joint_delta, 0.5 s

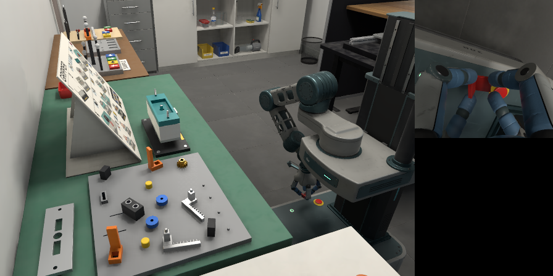R joints 89 -9 113 125 23 -58 144, -14 -197 313, -19 -7 -98, -89 43 15, 29, tips 0 -26 157, 22 0 155, 0 22 155, -30 0 157. Torso joints 370. Base. Camera 849 740 1359, -30 -80 -53, -93 36 -1

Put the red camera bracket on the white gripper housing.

R499502496507502497501499t500502499i503500501m500502501r506501498 T532 B500500500
